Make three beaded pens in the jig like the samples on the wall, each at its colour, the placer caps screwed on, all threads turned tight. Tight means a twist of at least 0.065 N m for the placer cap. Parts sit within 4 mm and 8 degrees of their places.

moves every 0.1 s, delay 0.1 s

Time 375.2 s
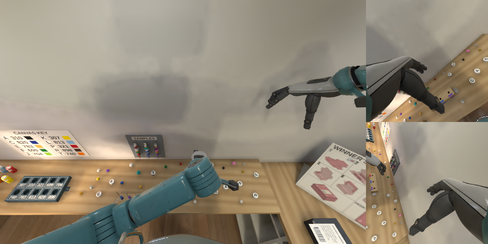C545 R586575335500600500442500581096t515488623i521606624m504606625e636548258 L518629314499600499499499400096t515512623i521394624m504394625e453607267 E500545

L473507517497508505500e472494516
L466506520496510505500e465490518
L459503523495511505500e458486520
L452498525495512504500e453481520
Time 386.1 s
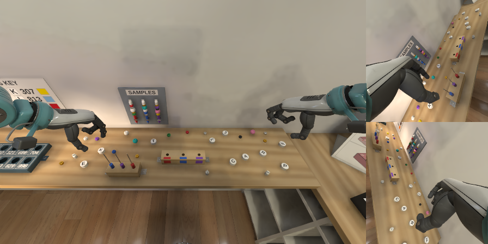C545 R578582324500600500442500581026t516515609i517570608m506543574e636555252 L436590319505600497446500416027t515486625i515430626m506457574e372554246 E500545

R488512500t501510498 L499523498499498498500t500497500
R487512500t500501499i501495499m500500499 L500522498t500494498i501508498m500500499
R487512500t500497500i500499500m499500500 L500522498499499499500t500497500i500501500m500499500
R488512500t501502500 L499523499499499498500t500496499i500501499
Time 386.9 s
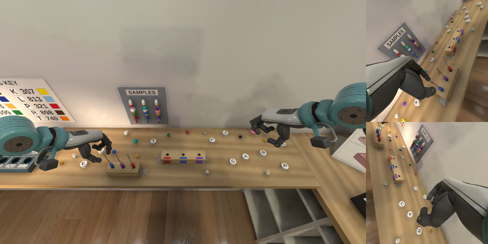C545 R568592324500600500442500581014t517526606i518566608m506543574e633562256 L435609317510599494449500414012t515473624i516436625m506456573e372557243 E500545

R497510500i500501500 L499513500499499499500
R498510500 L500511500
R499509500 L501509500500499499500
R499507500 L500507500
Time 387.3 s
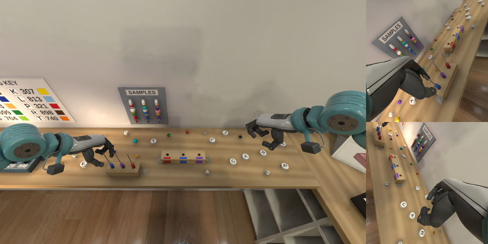C545 R567597324500600500442500581013t517527606i518567608m507543574e632564256 L435614317512599493450500414015t515474625i515433625m506456574e373559243 E500545

R499505500
R500504500
R500503500500501500500
hold
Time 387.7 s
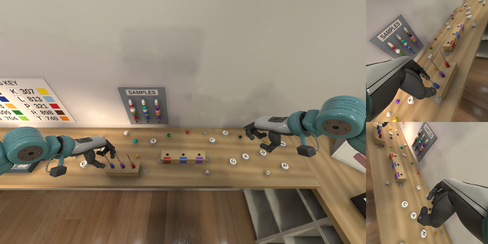C545 R567599324500600500442500582013t517527606i518567608m507543574e632565255 L435616317512599493450500413015t515475625i515432625m506456574e373559243 E500545

R500500500
hold
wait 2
L501505500
L502509499
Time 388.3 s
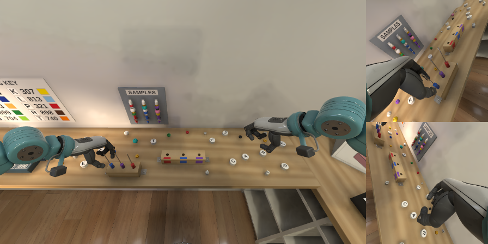C545 R567599324500600500443500582013t517527606i518567608m507543574e632565255 L435616317512599494450500413015t515475625i515432625m506456574e373560243 E500545

L503511499
L503511499
L502510499
L501507500
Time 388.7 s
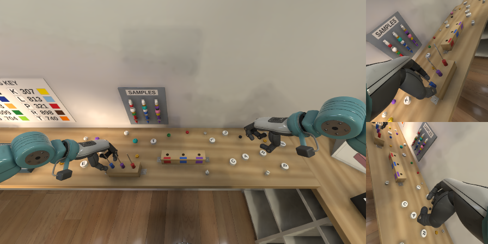C545 R567599324500600500443500582013t517527606i518567608m507543574e632564255 L437621317512599493450500413015t515475625i515432625m506456574e374562243 E500545

hold
L500501500
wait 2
Lt500496500i500503500
L500501500t500493500i500505500
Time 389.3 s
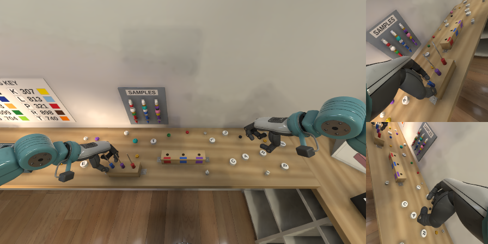C545 R567599324500600500443500582013t517527606i518567608m507543574e632565255 L437622317512599493450500413015t515474625i515433625m506456574e374563243 E500545

Li500505500
Lt500494500i501505500
Lt500495500i501505500
Lt500495500i501505500
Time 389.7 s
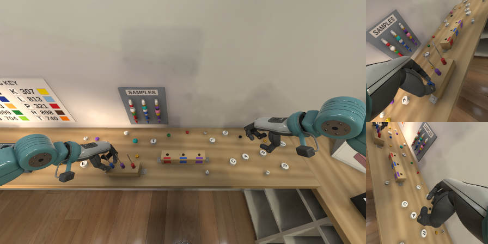C545 R567599324500600500443500582013t517527606i518567608m507543574e632565255 L437622317512599494450500413004t515467625i516439626m506456574e374563243 E500545

Lt500495500i500505500
L500498500t500498499i500502499
L500491500t500495498i500505498m500500499
L500482500t501491497i502509497m500500497
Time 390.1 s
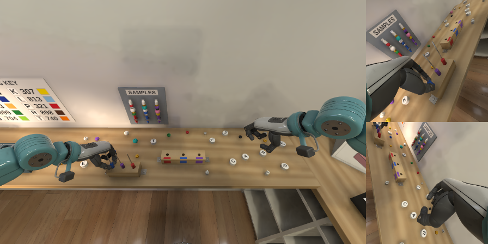C545 R567599324500600500443500582013t517527606i518567608m507543574e632565255 L437621317512599493450500413001t515464625i516441626m506456574e374562243 E500545

L500469500t501489496i502510496
L501458500m500500497
L503451500i501510497m500500497
L506448501m500500497
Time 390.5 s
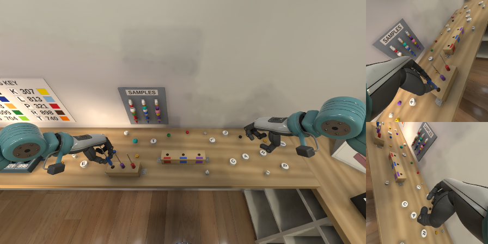C545 R567599324500600500443500582013t517527606i518567608m507543574e632565255 L437604317512599494450501413000t515463624i516442625m506456570e372556244 E500545

L511448502m500500497
L517451504
L525460505m500500497
L532470506
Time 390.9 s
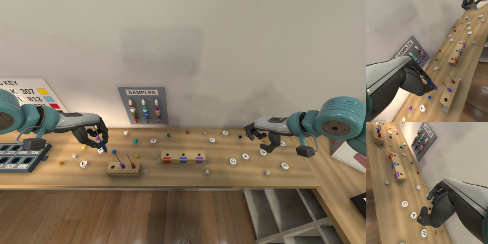C545 R567599324500600500443500582013t517527606i518567608m507543574e632565256 L443585318512599494451501413000t515463624i516442625m506456567e375558254 E500545

L539483508m500500497
L545493510
L549504510
L551511510m500499498
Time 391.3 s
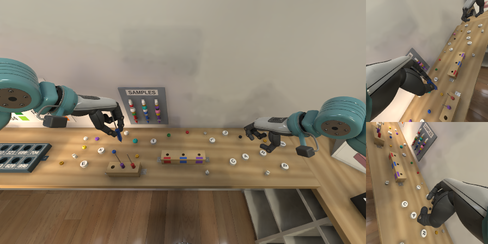C545 R567599324500600500443500582013t517527606i518567608m507543574e632565256 L460579322512599493450500413000t515463624i516442625m507456564e388565273 E500545

L550517510
L549521510
L548523510
L548524509
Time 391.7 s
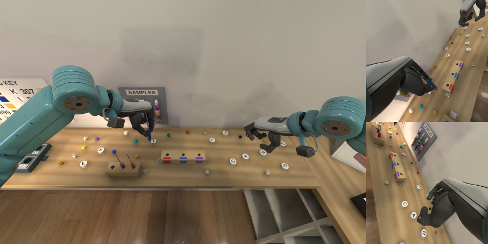C545 R567599324500600500443500582013t517527606i518567608m507543574e632565256 L482587326512599493450500413000t515463624i516442625m507455562e405573286 E500545

L547525509
L543527509e533511510
L531532506
L518536504
